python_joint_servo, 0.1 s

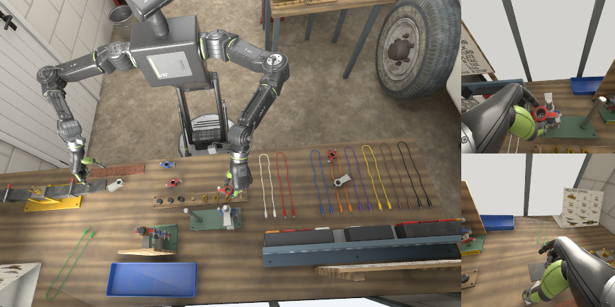R joints 83 80 -86 111 57 -53 85, 520 -371 208, 25 36 -90, 83 -56 0, 55, tips 15 -1 124, 15 95 125, 7 43 74, -10 40 66, -21 39 59. L joints 106 46 -106 82 80 -47 72, 656 220 287, 15 -43 -89, -94 -33 0, 14, tips 16 -27 124, 15 -68 125, 7 -45 63, -10 -43 56, -22 -42 51. Torso joints 441. Base. Camera 908 307 1167, -41 -7 -91, 5 99 -11
right.servo_j([1.441, 1.398, -1.501, 1.942, 1.000, -0.920, 1.485])
right.gripper.move(0.055)
right.move_thumb(0.015, -0.001, 0.124)
right.move_index(0.015, 0.095, 0.125)
right.move_middle(0.007, 0.043, 0.074)
right.move_ring(-0.010, 0.040, 0.066)
right.move_little(-0.021, 0.039, 0.059)
left.servo_j([1.857, 0.794, -1.845, 1.424, 1.404, -0.827, 1.254])
left.gripper.move(0.014)
left.move_thumb(0.016, -0.027, 0.124)
left.move_index(0.015, -0.068, 0.125)
left.move_middle(0.007, -0.045, 0.063)
left.move_ring(-0.010, -0.043, 0.056)
left.move_little(-0.022, -0.042, 0.051)
torso.move(0.441)
base.move(0.000, 0.000, 0.000)

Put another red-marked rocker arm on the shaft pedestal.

right.servo_j([1.441, 1.400, -1.500, 1.944, 1.000, -0.920, 1.485])
right.move_little(-0.021, 0.039, 0.060)
left.servo_j([1.845, 0.766, -1.835, 1.372, 1.417, -0.825, 1.230])
left.gripper.move(0.000)
left.move_thumb(0.018, -0.044, 0.119)
left.move_index(0.018, -0.050, 0.120)
